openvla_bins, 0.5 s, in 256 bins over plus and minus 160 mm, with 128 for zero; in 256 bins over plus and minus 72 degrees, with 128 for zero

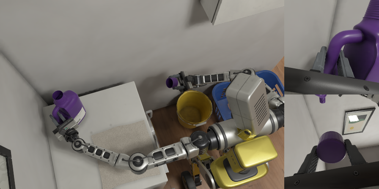R 172 -67 1549, -77 10 -63, 32 92 -25, 56. L -431 102 1372, -66 -67 33, 75 -61 27, 24. Camera 1475, -2 -40 -92

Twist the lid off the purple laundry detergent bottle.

133 131 132 128 123 128 109 124 137 144 128 127 127 0
